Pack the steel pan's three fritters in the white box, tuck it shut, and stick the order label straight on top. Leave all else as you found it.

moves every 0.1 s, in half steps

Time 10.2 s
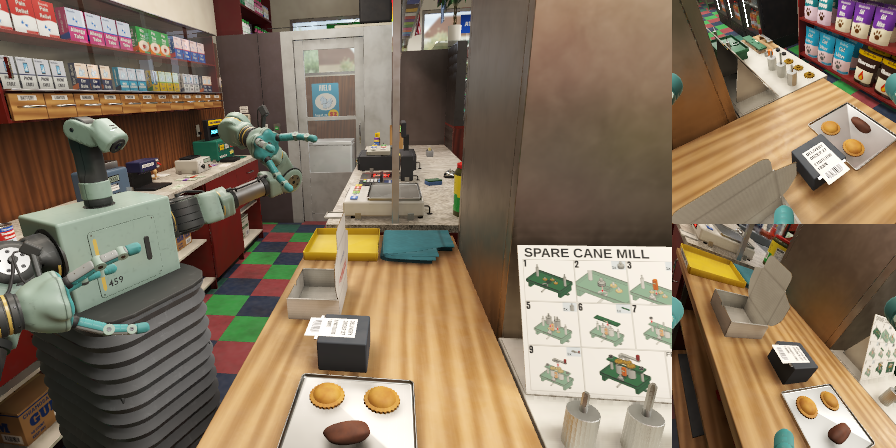C518 R408576398566507574574502433142t500418647i571541647m429541647e349639357 L470540496573529438452458423142t500582647i571459647m429459647e453567580

R498500501t500501500i499500500m501500500 L498500501
R498494501t500509500i492496500m508496500
R498484501t500512500i490494500m510494500
R498482501t500511500i491494500m509494500
R496486500t500508499i491495499m509495499
Rt500506500i491495500m509495500
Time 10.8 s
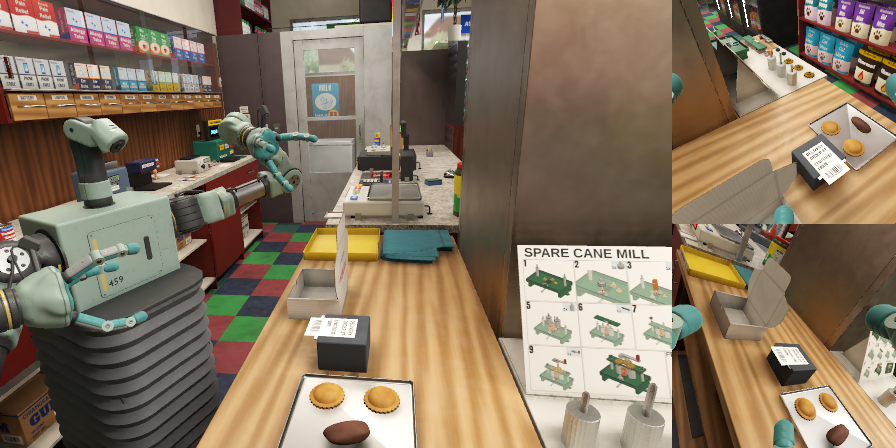C518 R408574398566507574574503433120t500432647i559534647m441534647e350637356 L470540496573529438452458423142t500582647i571459647m429459647e453567580

Rt500505500i491495500m509495500
Rt500506500i490494500m510494500
R498500501t500507500i490494500m510494500
R498498501t500508500i490494500m510494500
R498490501t500508500i491495500m509495500e503492501 L496490500e500492500
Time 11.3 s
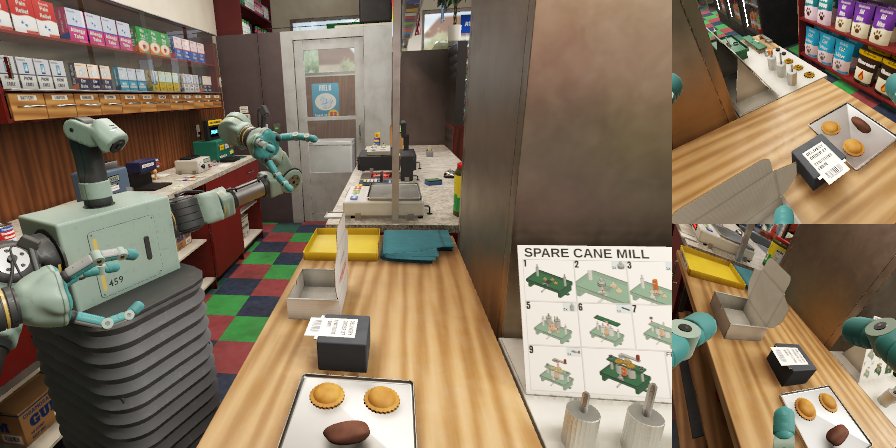C518 R408574398566507574574503433091t500442647i544526647m456526647e350637356 L470540496573529438452458423142t500582647i571459647m429459647e453567580

R498476501t500508500i496498500m504498500e503476501 L496474500e500476500
R498456501t500508500i496498500m504498500e503458498 L496454500e502456496
R498440501t500508500e506442494 L497440499e506444494
R498438501t500501500i496497500m504497500e504438495 L498438501e504442495
R498440501t500507499i488493497m512493497e503440498 L498440501e502442496
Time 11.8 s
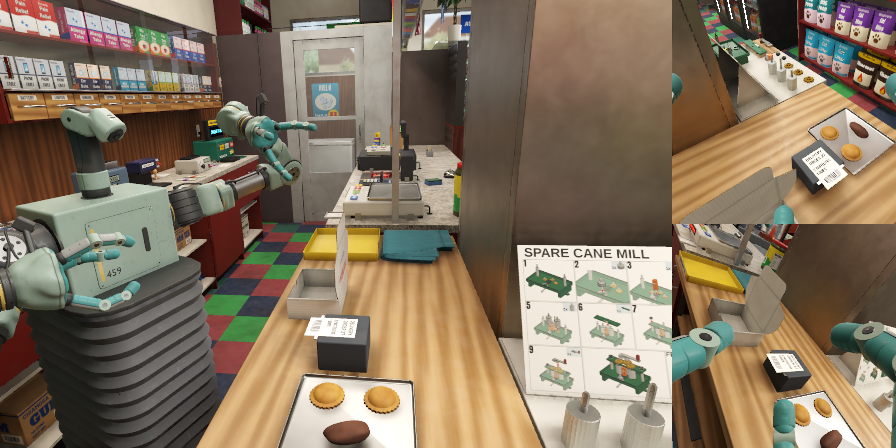C518 R408565398566507574574503433074t500453647i538522647m462522647e351629355 L470532496573529438452458423142t500582647i571459647m429459647e454559579

R497444499t500503500i500500499m500500499e500444500 L498444501e500444500
R497450499i503502500m497502500e498450504 L496450500e499448503
R497464499e491462508 L496464500e495458508
hold
R497494502
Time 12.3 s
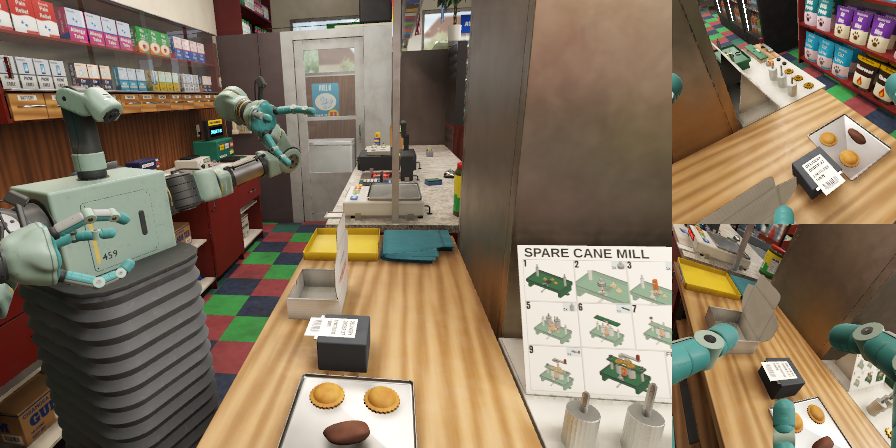C518 R408556398566507574574503433072t500456647i538522646m462522646e350620355 L470523496573529438452458423142t500582647i571459647m429459647e454549580

L498498501
hold
R498498501
hold
B500500501
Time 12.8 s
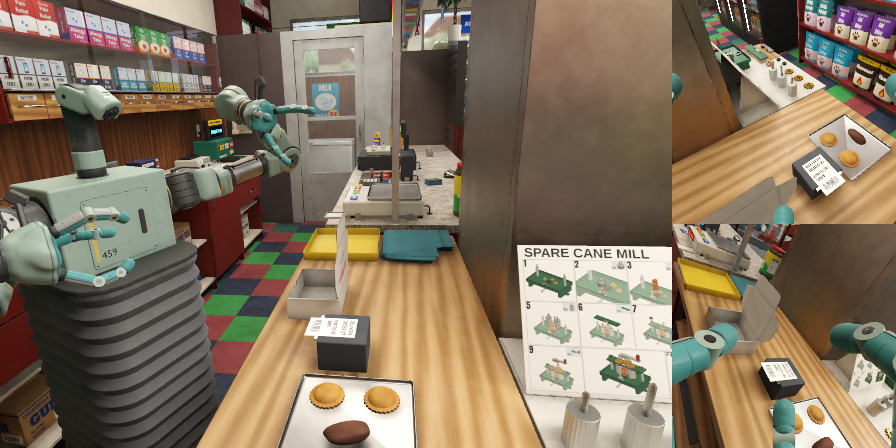C518 R408556398566507574574503433072t500456647i538522646m462522646e350620356 L470522496573529438452458423142t500582647i571459647m429459647e453549580

B500501509
B499504525
B498507543
B497509558
B496510566
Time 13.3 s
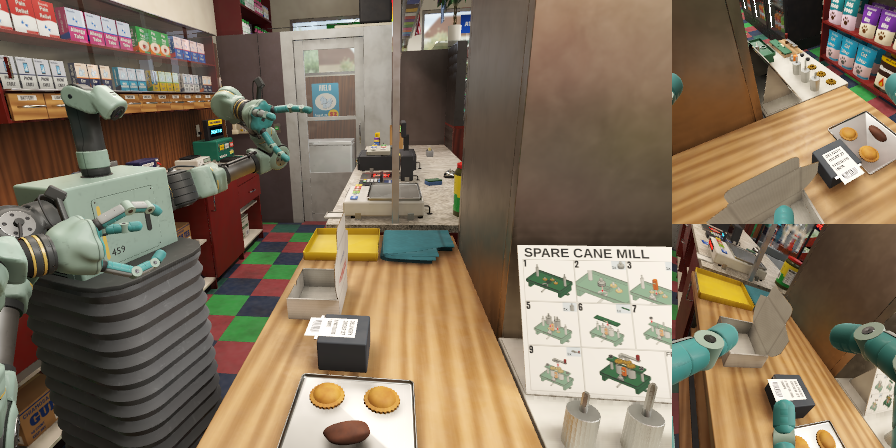C518 R419556410556507583583503444072t500456647i538522646m462522646e364620359 L467522515581529449463458417142t500582647i571459647m429459647e442549593

B496511569
B496511566
B497509558
B498506544
B499504526
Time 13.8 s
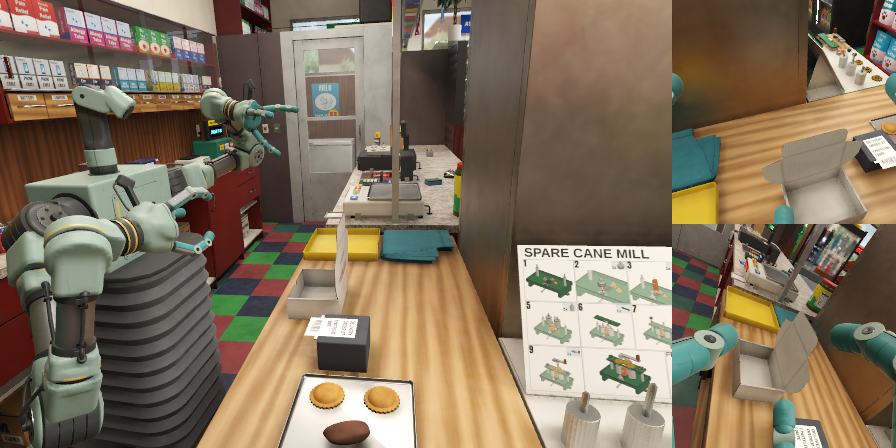C518 R431556430538508592592502462072t500456647i538522646m462522646e390619369 L458522543589529465480458412142t500582647i571459647m429459647e416549615

hold
hold
hold
hold
hold
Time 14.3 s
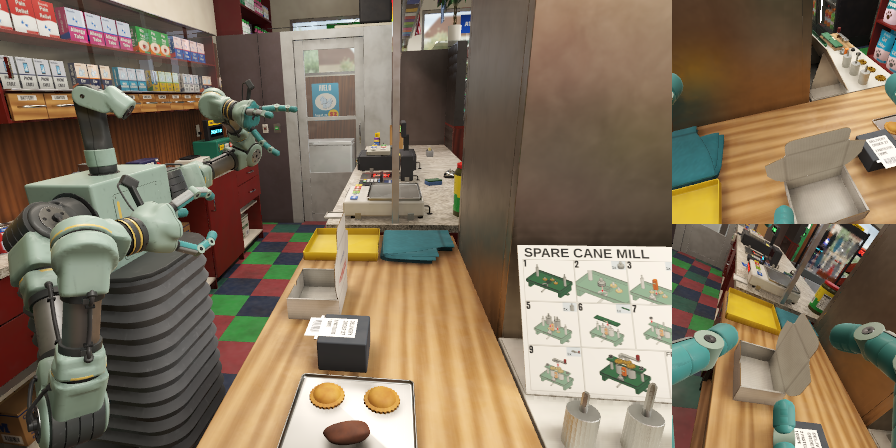C518 R432556430538507592592503462072t500456647i538522646m462522646e392619371 L458522543589529466480458411142t500582647i571459647m429459647e414549617

hold
hold
R497498499504500502500
R497494502508498505500e498502501
R497490502513496509500
R498486504518494513500e494504499
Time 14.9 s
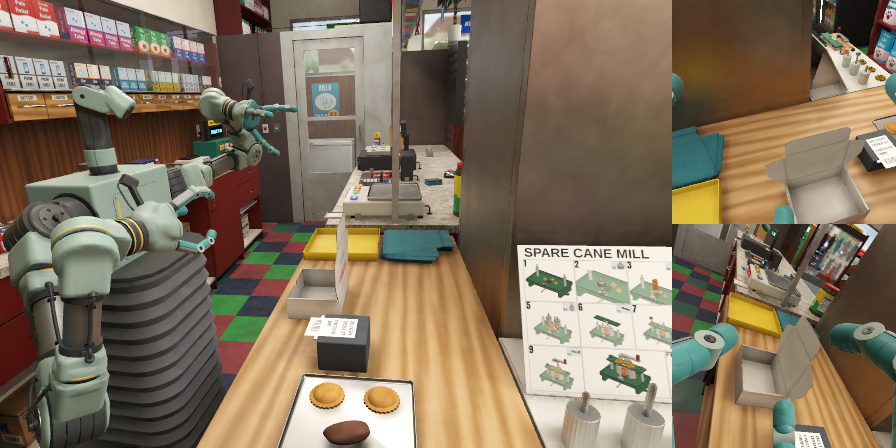C518 R432556430537505593593506463072t500456647i538522646m462522646e392620371 L458522543589529466480458411142t500582647i571459647m429459647e414549617

R498480504522492516500e493506500
R495476503527490520500e490506499
R496470500533488526500e489508502
R497466499540488529500e488512503
R500462496546486535500e486514504
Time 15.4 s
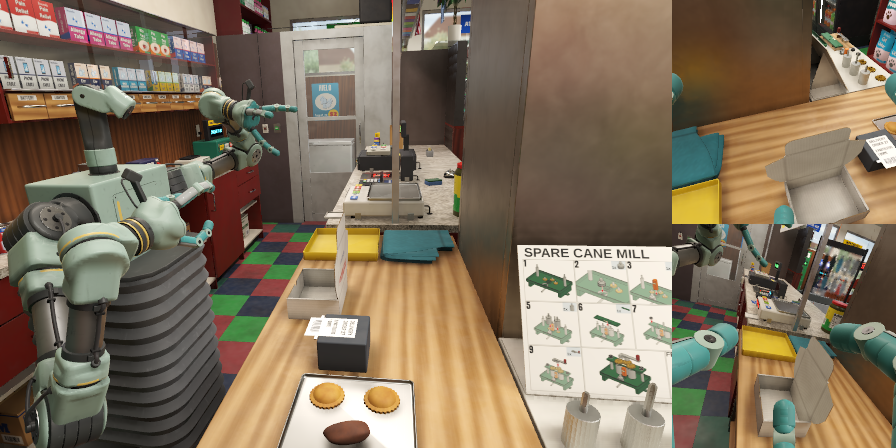C518 R431550431531492595592526472072t500456647i538522646m462522646e390621371 L458522543589529466480458411142t500582647i571459647m429459647e414549617

R502458492552482540500e484516505
R505454485556478547500e484516505
R510450475561476551500e483516506
R516448466567474557500e483516506
R526448455572470561500e481518507
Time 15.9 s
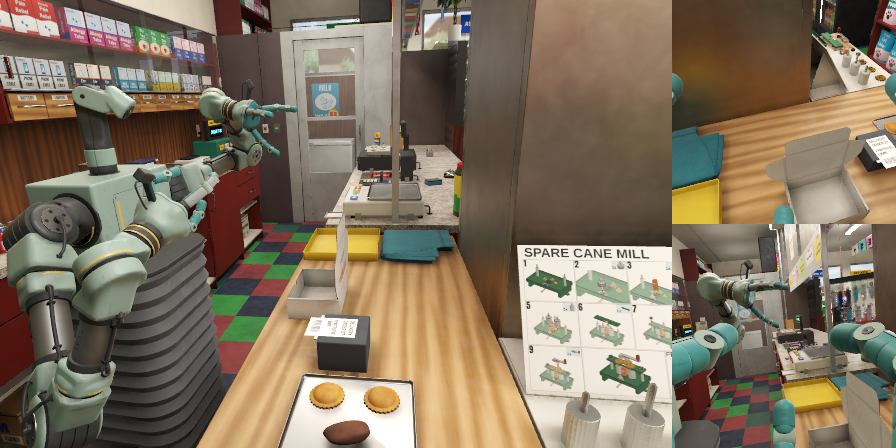C518 R433540428524464590580560502072t500456647i538522646m462522646e387624372 L458522543589529466480458411142t500582647i571459647m429459647e414549617

R534452442578468566500e479520509
R546458430583464570500e478520510
R559468417588462574500e475520509
R573482406593458578500e475520509
R587500394598456582500e473520510
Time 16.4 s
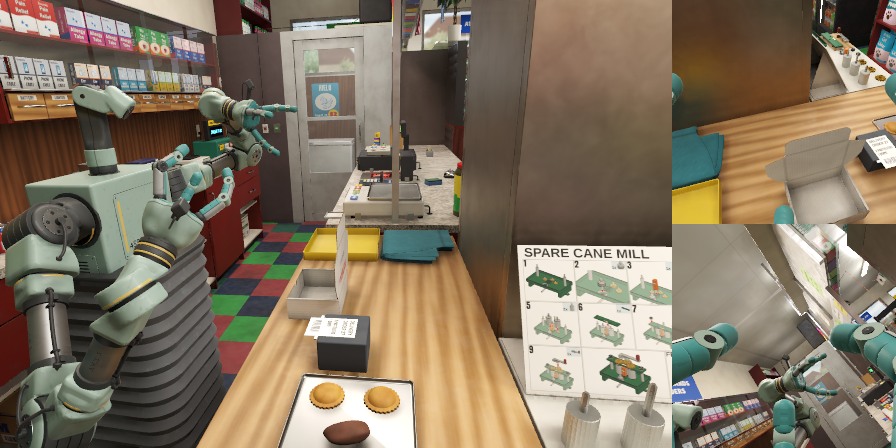C518 R443531413531432566538573557072t500456647i538522646m462522646e382627373 L458522543589529466480458411142t500582647i571459647m429459647e414549617

R599522384603454583500e473520510
R609548378609454585500e470520509
R618578377614454586500
R621612377619456585500
R621644384623460585500
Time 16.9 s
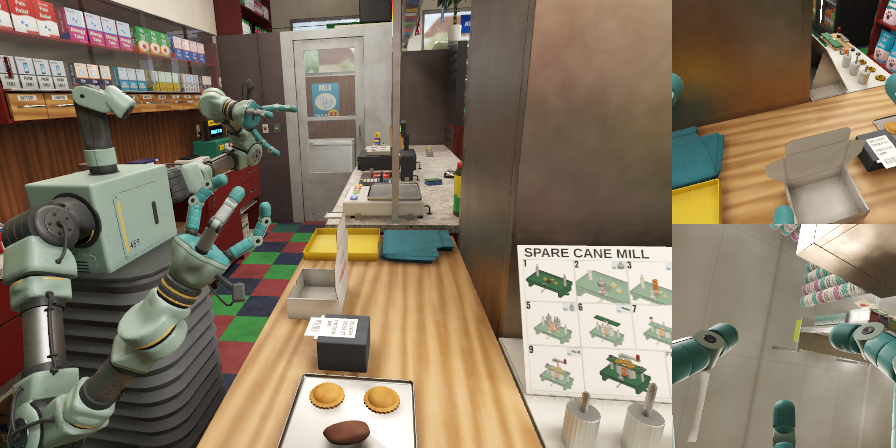C518 R466541388561424524482516597072t500456647i538522646m462522646e377631374 L458522543589529466480458411142t500582647i571459647m429459647e414549617

R614668396626464581500
R604670417624466575500
R590652440620468565500e499504503
R578624466616472554500e515494497
R569602485610476546500e526486493
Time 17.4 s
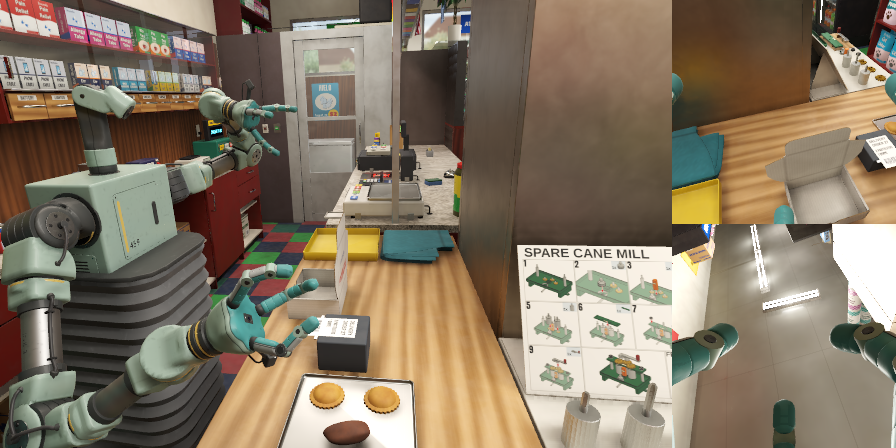C518 R488573370590458491474429565072t500456647i538522646m462522646e374633376 L458522543589529466480458411142t500582647i571459647m429459647e414549617

R560590497605480542500e532484494
R553588504601484539500e533482493
R544588512599488539500e533482493
R537590517594494539500e532480494
R528588522590498540500e532480494
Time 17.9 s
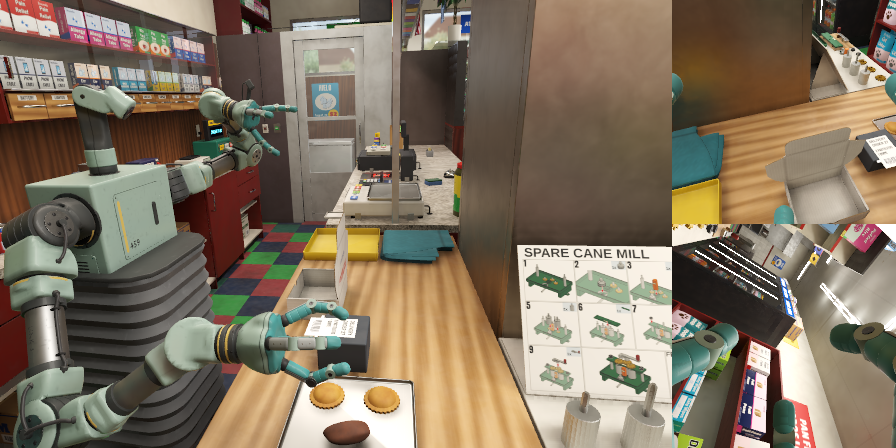C518 R499592371599494484494400499072t500456647i538522646m462522646e380630375 L458522543589529466480458411142t500582647i571459647m429459647e414549617

R521586525583502540500e530480495
R513582527577506538500e529482493
R507578529571510537500e527482494
R500574529567512538500e526482495
R494566528559514536500e526482495
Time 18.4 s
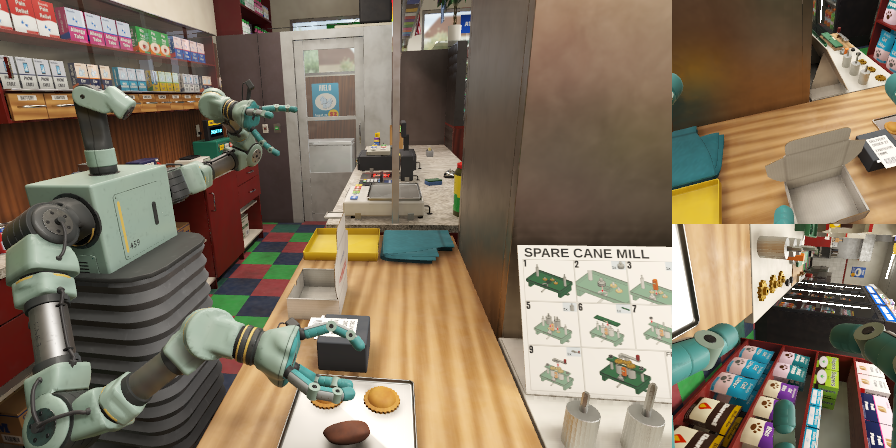C518 R502610377595528487517417448072t500456647i538522646m462522646e386627374 L458522543589529466480458411142t500582647i571459647m429459647e414549617

R490560525553514535500e523482495
R487554525547516532500e521484496
R485550521541516531500e519484497
R484544520536516527500e518486498
R484538515531514525500e515488497
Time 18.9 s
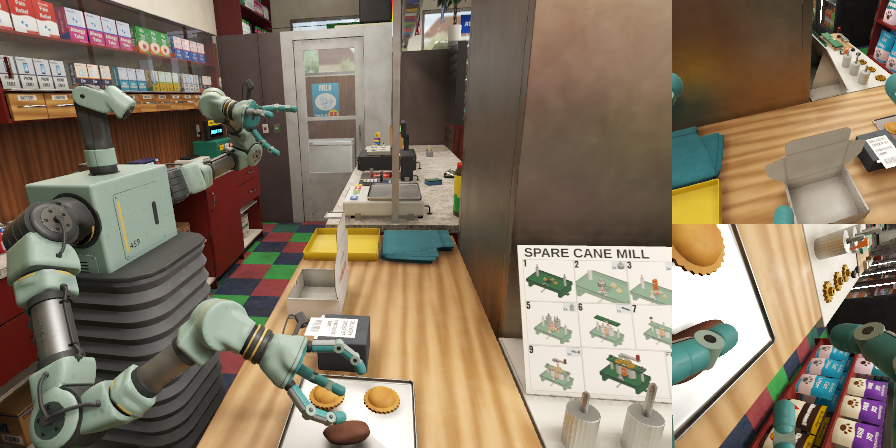C518 R500622381585552490526443422072t500456647i538522646m462522646e389624373 L458522543589529466480458411142t500582647i571459647m429459647e414549617

R484532515526514522500e513490499
R484526512522512519500e513490499
R486522511518512517500e512492500
R488518508514510515500e509492499
R489512505509508511500e507494500
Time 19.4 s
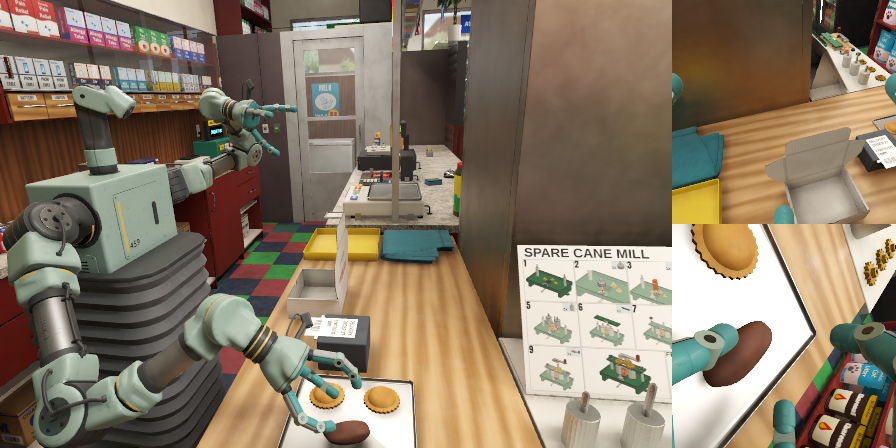C518 R497628384576564492525459412072t500456647i538522646m462522646e392622373 L458522543589529466480458411142t500582647i571459647m429459647e414549617

R492508503507506507500e504496500
hold
R497502502
hold
hold
hold
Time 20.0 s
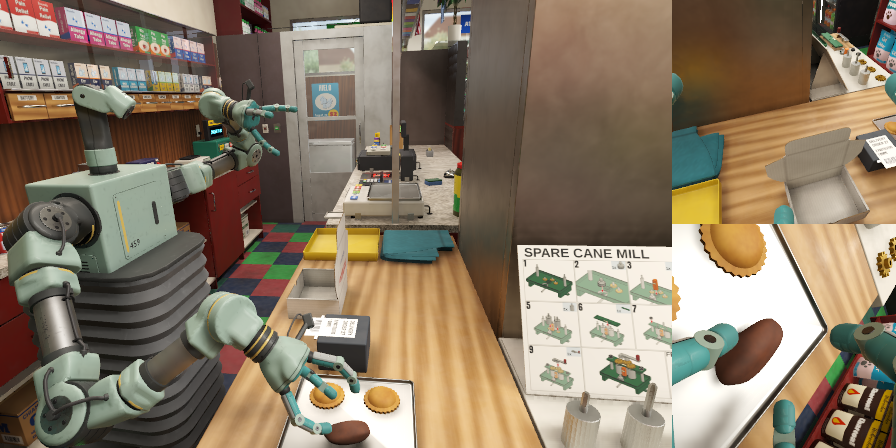C518 R496629385574567492524463410072t500456647i538522646m462522646e392622373 L458522543589529466480458411142t500582647i571459647m429459647e414549617

hold
R497498499
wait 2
R502516499
R507534496
R514552496
R517558494
R518554495
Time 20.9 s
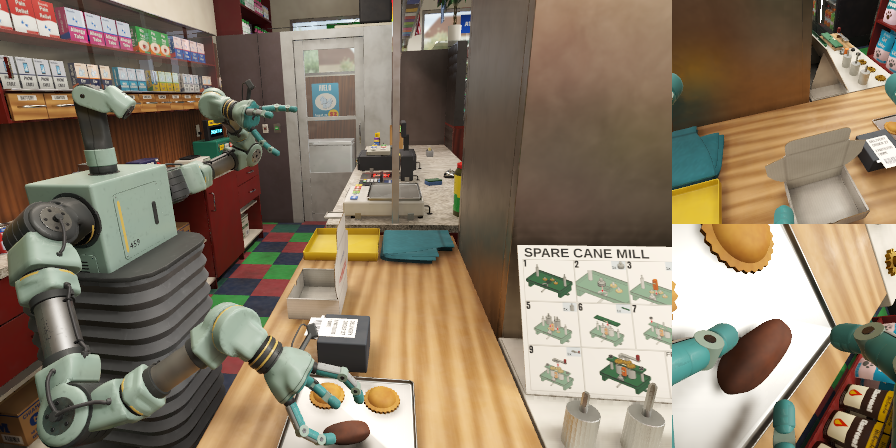C518 R498635384574567492524463410072t500456647i538522646m462522646e392624375 L458522543589529466480458411142t500582647i571459647m429459647e414549617

R517548496
R513538499
R509530499
hold
R501518497t500503500i497498500m503497500
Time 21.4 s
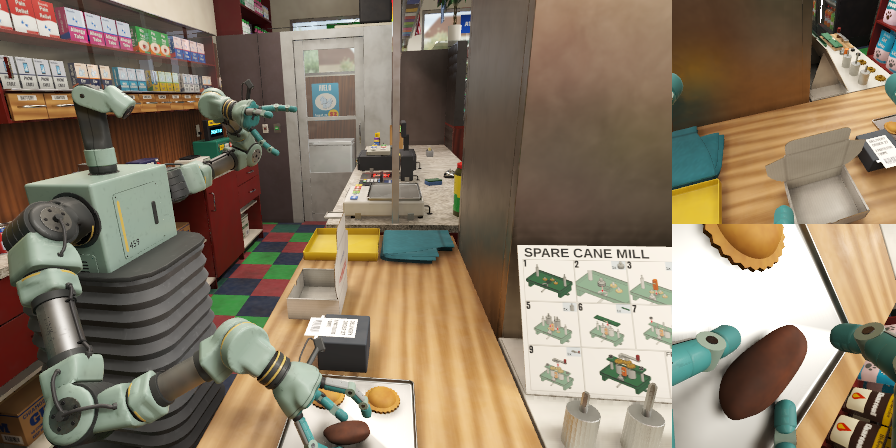C518 R501641384574567493524463410070t500458646i538522646m463523646e392625377 L457522544589529466480458411142t500582647i571459647m429459647e414549617

R502516496498500501500t500511500i490494500m509493500
Ri490494500m509493500
Rt500510501i490494500m509493500
Rt500499501i499499500m500498500
Rt500501500i496498499m503496499
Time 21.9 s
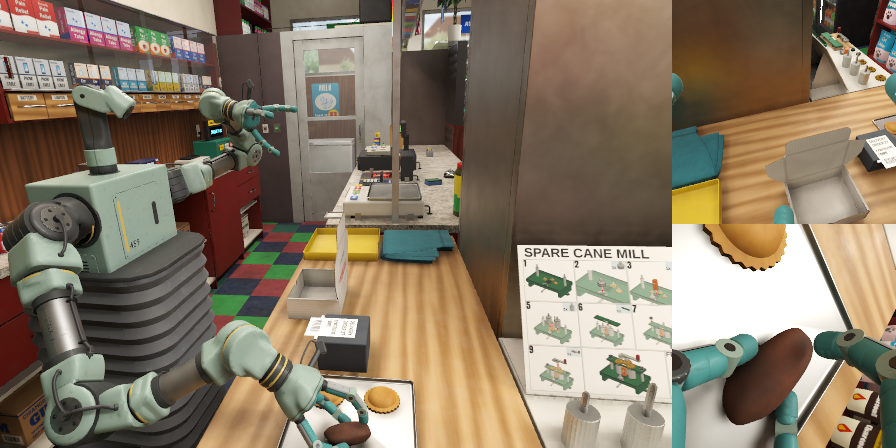C518 R501643384574567493524463410046t500471646i528516647m472518646e392626377 L458522543589529466480458411142t500582647i571459647m429459647e414549617

Rt500503499i494497498m506494498
hold
Rt500505499i494496498m508493498
Rt500505499
Ri497498499
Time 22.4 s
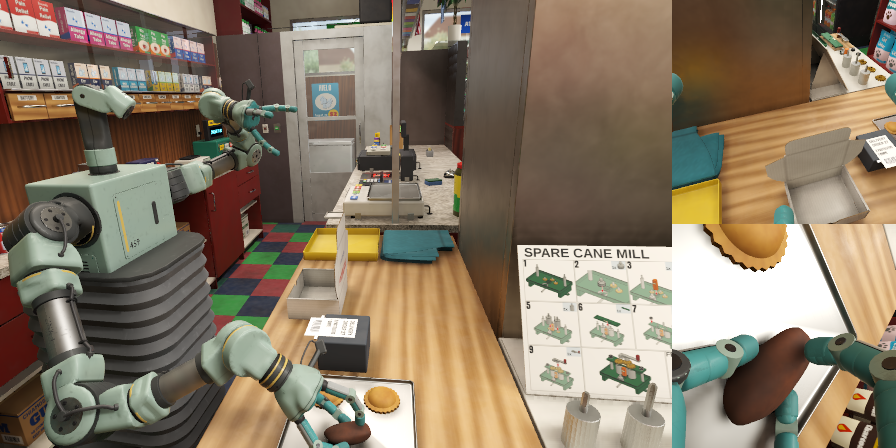C518 R501643384574567493524463410040t500471646i521512644m474518646e392626377 L458522543589529466480458411142t500582647i571459647m429459647e414549617

Rt500505499
hold
R497498495 L497500502500498500500
R497482495 L494500509500496500500
R496456498498498501500 L491500515500494500500
R494420506499494498500 L490500521500492500500
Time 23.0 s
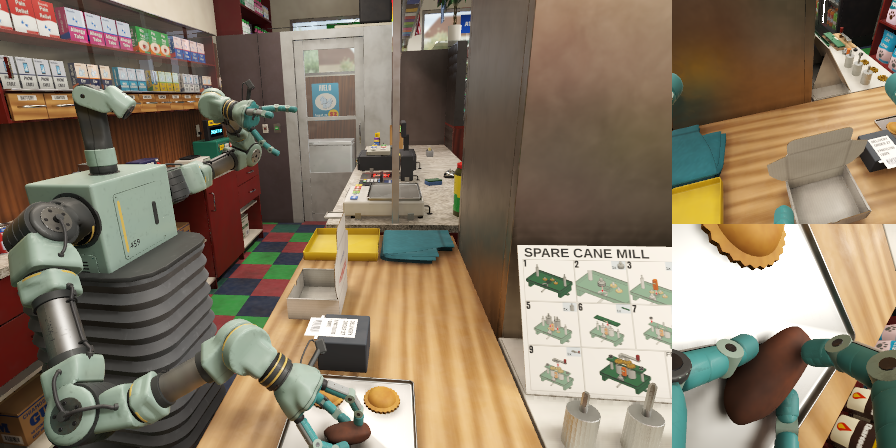C518 R501641383574567493524463410039t500471646i519511644m474518646e392625377 L457522544590529468482458411142t500582647i571459647m429459647e413549617

R488400526499484498500 L487500528500490500500
R480394553500472500500 L487500532500488500500
R473410584500462500500t500506498m506492497 L487500535500488500500
R464432611500454500500 L486500537500486500500
R458458627500452500500 L484500541500486500500
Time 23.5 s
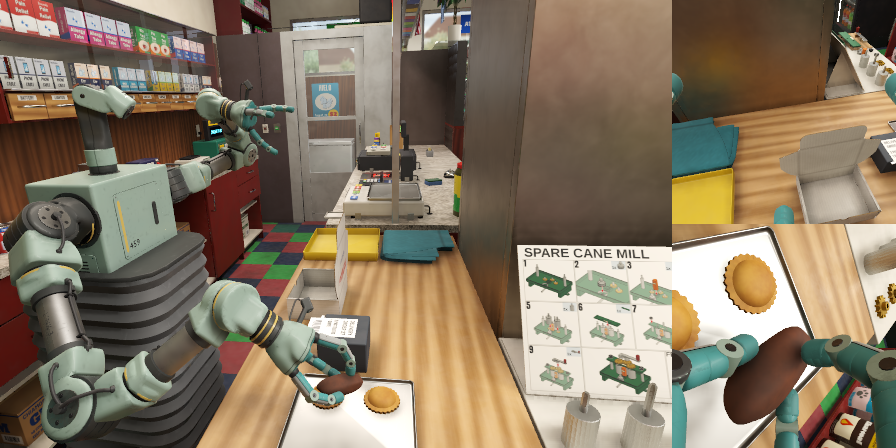C518 R498623395574567506540463416039t500471646i519511644m475518646e396619373 L455523551592530474489458410142t500582647i571459647m429459647e408550619

R452472636500450500500 L482498542500484500500
R447482639500450500500 L482498542500484500500
R443488637500450500500 L484498541500484500500
R440492636501452502500m505492498 L484500541500484500500
R440494636501452502500 L484500541500484500500
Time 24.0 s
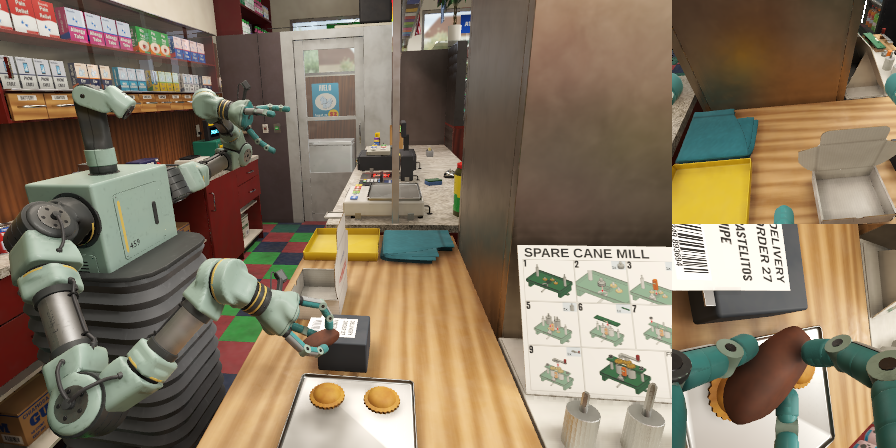C518 R488619423568567530566462435038t500471646i519511644m475518646e398618374 L453522560594529485498458409142t500582647i571459647m429459647e403550622

R441496638500454500500e525510531 L484500541502484499500
R444498638500454500500e531512542 L485500540502486499500
R450500641500456500500e539514553 L486500537500486500500
R459500643500460500500e546512563 L487500535500488500500
R470502645500464500500e551512576 L488500529500488500500
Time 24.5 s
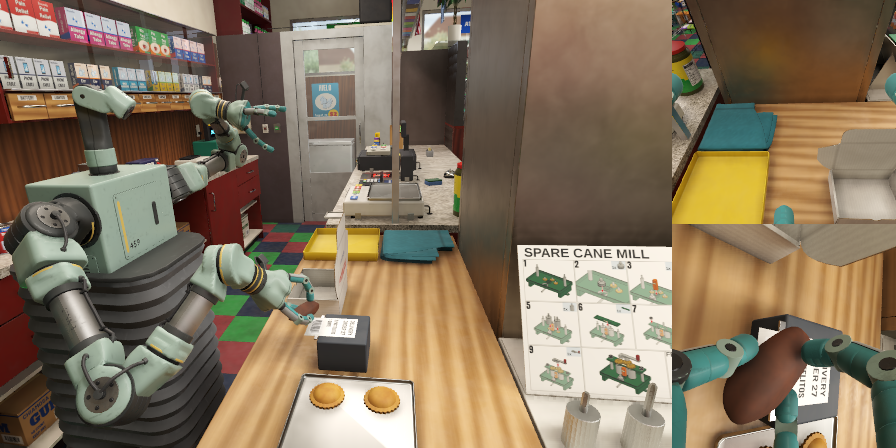C518 R477619452556567549583462458039t500471646i519511644m474517646e404620382 L450522568595529494507458410142t500582647i571459647m429459647e398552623

R483504647500468500500e555510589 L488500526500490500500
R500506648501474502500e558508601 L489500524500490500500
R517508646500480500500e557506611 L490500521500492500500
R534510645500486500500e555502619 L491500520500492500500
R544512643502490499500e549498625 L490500518500492500500
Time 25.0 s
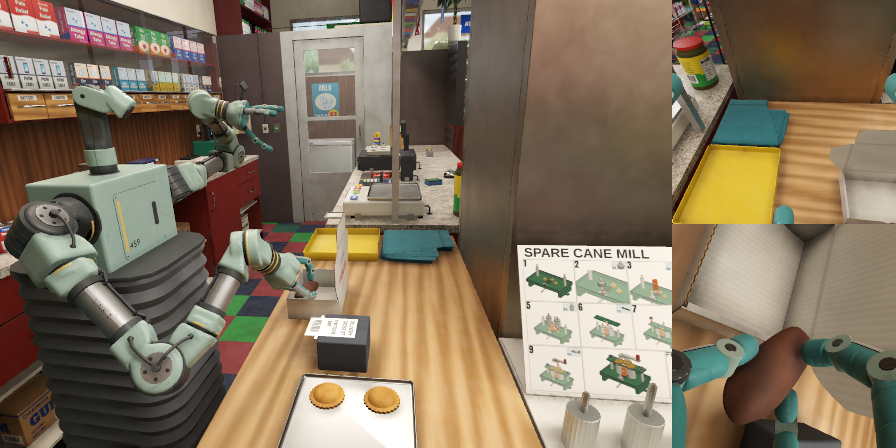C518 R478620481546567558589463473039t500471646i519511644m474517646e416622402 L449522573596529500513458410142t500582647i571459647m429459647e396552624

R547512636502492499500e543494622 L492498517
R546512627502494499500e536488615 L491498515500494500500
R541510609500496500500e527486601 L491498513500494500500
R533508588500496500500m505491497 L492498510
R523504561 L493498507500496500500
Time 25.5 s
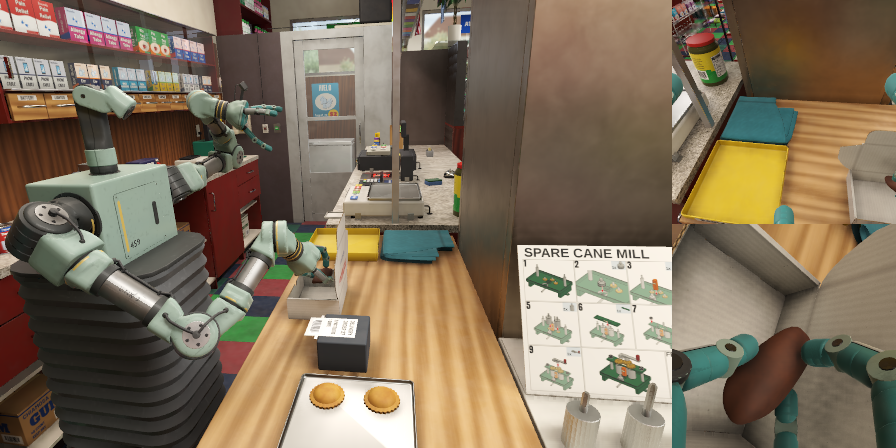C518 R487623506543567560590463477039t500471646i519511644m474517646e423620425 L448522577595530504517458411142t500582647i571459647m429459647e395553625

R513502535
hold
hold
hold
Rm507493497
hold
